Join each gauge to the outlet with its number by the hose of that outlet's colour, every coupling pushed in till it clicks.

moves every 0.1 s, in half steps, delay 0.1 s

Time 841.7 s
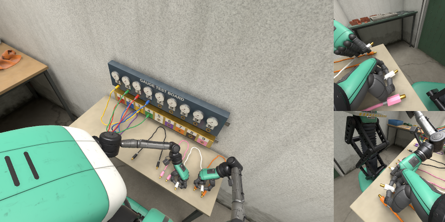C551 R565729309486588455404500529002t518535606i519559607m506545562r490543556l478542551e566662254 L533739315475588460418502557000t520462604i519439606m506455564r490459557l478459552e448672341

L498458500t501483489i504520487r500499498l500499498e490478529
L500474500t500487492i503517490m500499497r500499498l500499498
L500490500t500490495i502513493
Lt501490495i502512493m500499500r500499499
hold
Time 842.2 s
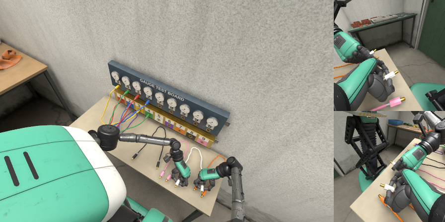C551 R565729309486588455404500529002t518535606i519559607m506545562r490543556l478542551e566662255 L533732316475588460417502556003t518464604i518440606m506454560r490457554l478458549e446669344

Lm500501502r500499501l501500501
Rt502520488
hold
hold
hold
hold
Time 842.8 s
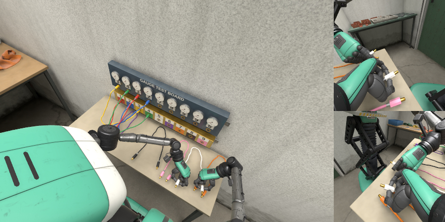C551 R565729309486588455404500529002t517535606i519559607m506545562r490543556l478542551e566662255 L533732316475588460418502556002t518465604i518440606m506455562r490456555l478458550e446669344

hold
hold
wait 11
Lt503489495l500501501
Rt503522486i505479485
Rt503523485i505478484 Lt502490496i502510494
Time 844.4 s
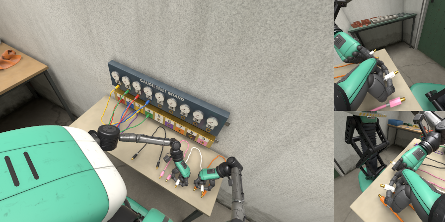C551 R565729309486588455404500529002t517535606i519559607m506545562r490543556l478542551e566662255 L533732316475588460418502556002t519465604i518440606m506455562r490456556l478458550e447669344

Rt503524485i505477484 L498496500500498500500t501491497i502509495
L496480502502494502500
R500498500500502498500 L493460507502488504500t501492497
R496496502500510494500 L483444513505478508500i501508496
R491492507497520490500 L470434521505468512500t502489496i502511495
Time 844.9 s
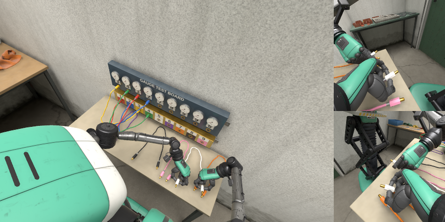C551 R565729309487589455405501531001t517535606i519559607m506545562r490543556l478542551e566662254 L531725317476588459413499549003t519466605i519440606m506455562r490456556l478459551e441667350

R483484513495530486500 L454428532505458516500t502488495i502512495r499501500e423452569
R476476520495538482500 L441428539504452520500t502486494i502514493e415442565
R466470529490548479500 L431434544502448522500t502483492i502516490e410440558
R457464534488556477500 L425438544500446522500t502481490i503518488
R451462538484560477500 L424444546498444524500t503479488i504520486
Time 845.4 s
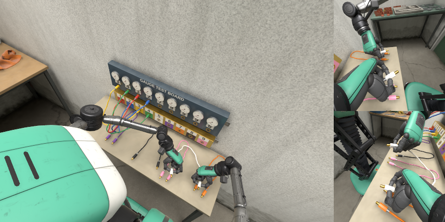C551 R559723314485588454420517558001t516535606i519559607m506545562r490543556l478542551e569658246 L518710326479587454402484514002t519464605i519440607m506455562r489457556l478459551e419653366

R449460540480560478500 L422448549496444524500t504478486i504522484
R449464542478562480500 L422452551492446525500
R447466544477562484500e503486516 L420454551490446523500t503478487i505521485e412456507
R447468544475562486500e502488526 L418456553488444523500e412456499
R445470545473560488500 L418458553488444521500e411462491
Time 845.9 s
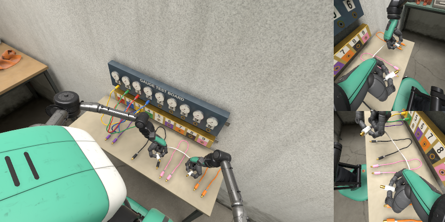C551 R546714324473582449465541584001t515535606i519559607m506545562r490543556l478542551e570655248 L498697338488581442413464468001t520464605i518440607m506455562r489457556l478459551e395641369

R445474545471560492500 L418460553484444521500e410470483
R445476545472562496500 L416462553482444520500
R445478543472562498500 L416462553479444518500
R445482543472562500500 L416464551479444514500
R445486543472562504500 L416464551479444512500
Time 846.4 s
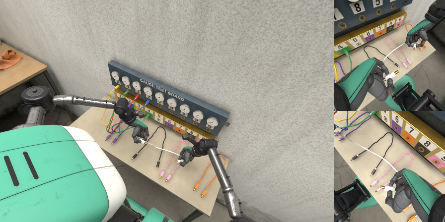C551 R529707337446569451515565575001t515536606i519559607m506545562r490543556l478542551e568655259 L476686352512569429449443436001t519464605i518440607m506455562r489457556l478459551e372635363

R445490545473562508500 L416466551477444510500
R443494545473560512500 L420468551477446508500
R443498545475560514500 L424470546476448506500
R445504543477562516500 L431474542478452502500t503480488i505520486
R447506542479562518500e486516519 L439478537480456500500t503484492i504517490m500499499r500499499l500499499
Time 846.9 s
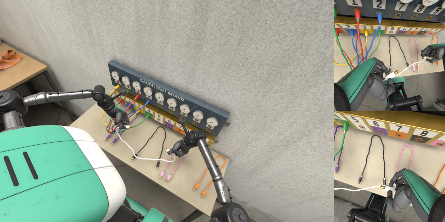C551 R516705349421554471538580546001t515536606i519559607m506545562r490543556l478542551e563659268 L459678364540557428482428433001t519464605i518440607m506455562r489457556l478459551e353632349

R447508544482562522500e485518515 L448482530484462499500t502488495i503513493r500499498
R446512547484560523500t507524484i505477483e483522511 L460484525486468499500t501491497i502510495r500499499
R448516546486560525500 L471488518490476499500i501511493
R450518548490560525500 L481494512492482499500t502491496i499512492m500501501r500500501
R452520550492562527500 L490498505
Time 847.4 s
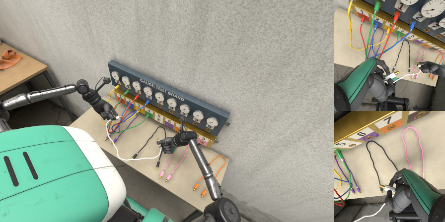C551 R502708362407534512535593512001t517535606i519559607m506545562r490543556l478542551e559666270 L449674371561548437500420440003t519465606i519440607m506454561r490456555l477458550e346630341

R454522554494562527500 Lt502490495i501511493l501500501
R459526558498560526500 L502498500500500500500
R465528559502556526500
R473526558504550524500
R483524556506544520500e469528513
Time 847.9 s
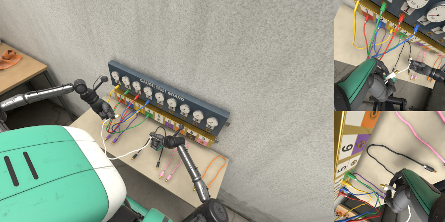C551 R492714379419513557514599497001t518535605i518559607m506545562r490543556l478542551e551676271 L449673372563547438501419441003t520465606i518440607m506455562r490456556l478458551e346630341

R492522553505536516500
R502520550505528512500
R510514543502520506500
R513510533502512504500
R510504519500506502500
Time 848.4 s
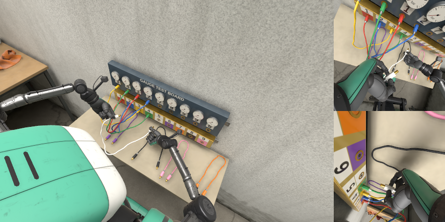C551 R492718393436502577502600499001t518535605i518559607m506545562r490543556l478542551e544679276 L449673372563547438501419441003t520465606i518440607m506455562r490456556l478458551e346631341

hold
hold
hold
hold
hold
Rt502524485
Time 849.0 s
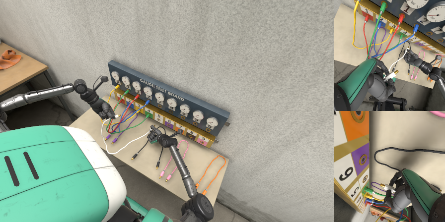C551 R493718394437502577502600499001t518535605i518559607m506545562r490543556l478542551e544679276 L449673372563547438501419441003t520465606i518440607m506455562r490456556l478458551e346631341

hold
hold
hold
hold
hold
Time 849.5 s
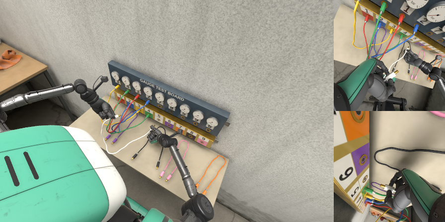C551 R493718394437502577502600499001t517535606i518559607m506545562r490543556l478542551e544679276 L449673372563547438501419441003t520465606i518440607m506455562r490456556l478458551e346631341

hold
hold
hold
hold
hold
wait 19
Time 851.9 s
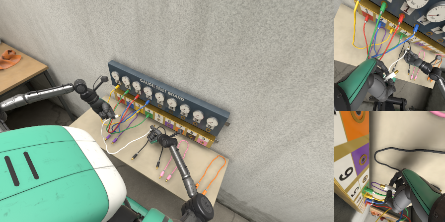C551 R493718394437502577502600499001t517535606i518559607m506545562r490543556l478542551e544679276 L449673372563547438501419441003t520465606i518440607m506455562r490456556l478458551e346631341

hold
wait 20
R509498517496500502500
R517498535492498503500
R522496542490498505500
R517496537490498505500
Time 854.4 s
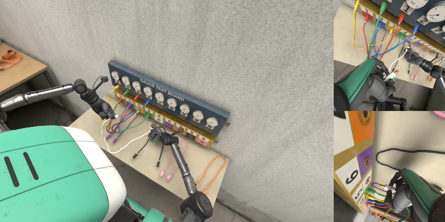C551 R495718398436504577500600495001t517535606i518559607m506545562r490543556l478542551e541678281 L449673371563547438501419441003t520465606i518440607m506455562r490456556l478458551e346631341

R514498529
R512496523496500500500
R509500515
R507498509
R504500506
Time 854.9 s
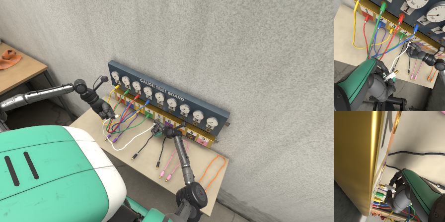C551 R498718405436506576498600491001t517535606i518559607m506545562r490543556l478542551e538676287 L449673372563547438501419441003t520465606i518440607m506455562r490456556l478458551e346631341

R504498506
R502500506
R502500504
hold
R502498502
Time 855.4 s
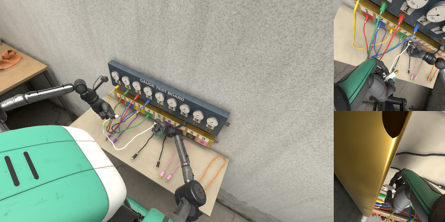C551 R499718406436506576498600491001t517535606i518559607m506545562r490543556l478542551e537675288 L449673372563547438501419441003t520465606i518440607m506455562r490456556l478458551e346631341

hold
hold
hold
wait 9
R504498504t505527482i507474479
R508498505t506530478i508472475
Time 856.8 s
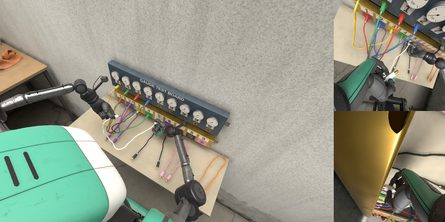C551 R499718406436506576498600491001t517536606i518559607m506545562r490543556l478542551e537675288 L449673372563547438501419441003t520465606i518440607m506455562r490456556l478458551e346631341

R513496509t506530477i508471474
R513496511 L500500500
R513496513
R515496515
R518494519
